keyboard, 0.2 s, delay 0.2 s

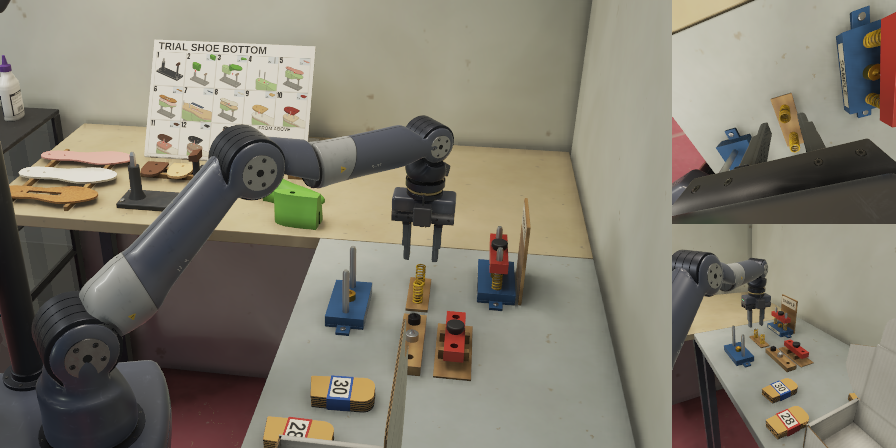R 155 747 1330, -1 100 1, 99 1 -17, 40. Base. Camera 821, 0 46 89, 100 0 0

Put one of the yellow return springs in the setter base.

> d1 f12 w1
